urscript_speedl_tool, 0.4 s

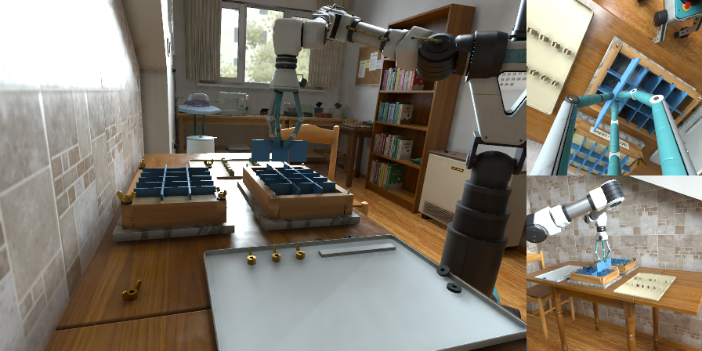R 58 133 883, 0 100 1, 27 1 -96, 6, tips 0 -6 200, 9 6 199, -9 6 199. Base. Camera 288, 1 26 97, 100 -5 0

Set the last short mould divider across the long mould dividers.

speedl(in_tool([0.000, 0.003, 0.003, 0.00, 0.00, 0.00]), a=5)
rq_move(255)
set_thumb([0.000, 0.000, 0.000])
set_index([0.000, 0.000, 0.000])
set_middle([0.000, 0.000, 0.000])
set_base([0.000, 0.000, 0.000])
